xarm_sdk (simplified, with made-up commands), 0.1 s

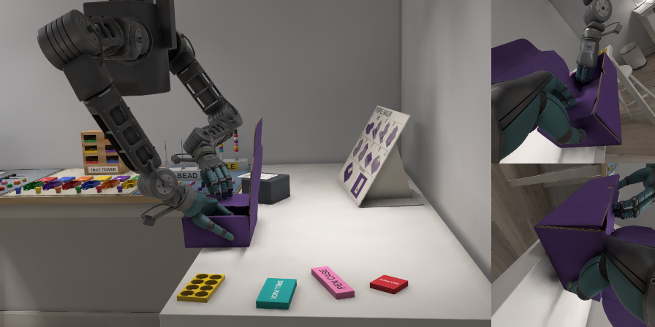R 339 -429 27, 75 -10 -65, 4 99 -11, 4, tips 12 37 123, 21 56 124, 5 56 124, -12 56 121. L 272 -210 69, 28 -32 -90, -39 82 -41, 45, tips 15 -16 124, 21 -75 125, 4 -78 125, -13 -78 122. Base. Camera 565 -1689 422, -14 98 -17, 99 13 -5
right.set_servo_cartesian([338.5, -429.2, 26.6, -170.1, 48.7, -174.7])
right.set_gripper_position(34)
right.move_thumb(11.7, 37.4, 122.6)
right.move_index(21.1, 56.2, 123.6)
right.move_middle(4.7, 56.3, 123.8)
right.move_ring(-12.3, 55.7, 120.9)
left.set_servo_cartesian([272.3, -209.8, 68.6, -155.4, 5.9, -151.9])
left.set_gripper_position(402)
left.move_thumb(14.6, -15.9, 124.5)
left.move_index(21.1, -75.1, 124.9)
left.move_middle(3.7, -77.6, 125.0)
left.move_ring(-12.5, -78.5, 121.8)
base.move(0.0, 0.0, 0.0)

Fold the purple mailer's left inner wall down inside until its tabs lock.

right.set_servo_cartesian([337.0, -428.8, 16.2, -169.9, 49.4, -174.5])
right.set_gripper_position(0)
right.move_thumb(19.6, 66.8, 108.6)
right.move_index(20.2, 42.4, 117.7)
right.move_middle(4.8, 50.0, 120.8)
right.move_ring(-11.9, 52.7, 119.8)
left.set_servo_cartesian([272.9, -212.4, 56.1, -162.0, 8.0, -158.9])
left.set_gripper_position(396)
left.move_thumb(14.8, -15.4, 124.3)
left.move_index(21.4, -74.2, 125.2)
left.move_middle(3.4, -77.2, 125.2)
left.move_ring(-12.5, -78.4, 121.8)
base.move(-0.1, 0.0, 0.0)
